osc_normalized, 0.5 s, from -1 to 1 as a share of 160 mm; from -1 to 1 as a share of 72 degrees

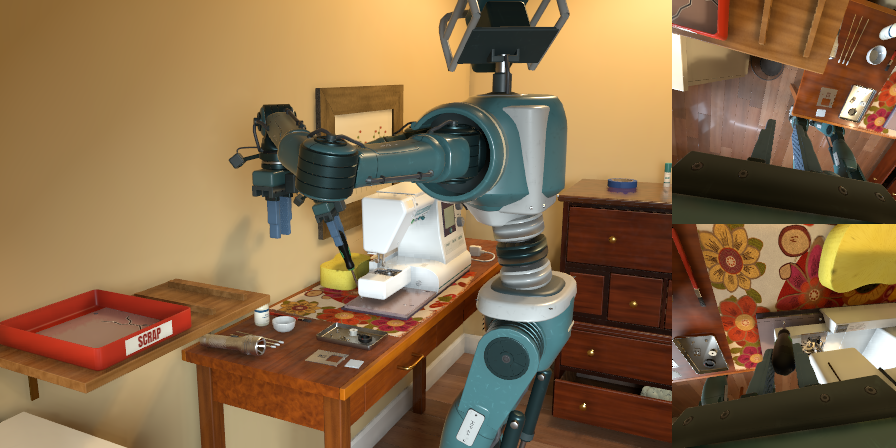R 514 -190 949, -27 -18 -95, 22 -97 12, 25. L 358 328 1095, 1 0 -100, 1 -100 0, 24. Base. Camera -365 1397 1382, 48 -85 -21, -87 -49 -2

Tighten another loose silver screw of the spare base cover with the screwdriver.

[-0.003, -0.009, -0.001, -0.220, -0.146, -0.780, 1.00, 0.000, 0.000, 0.000, 0.000, 0.000, 0.000, 0.55, 0.000, 0.000, 0.000]
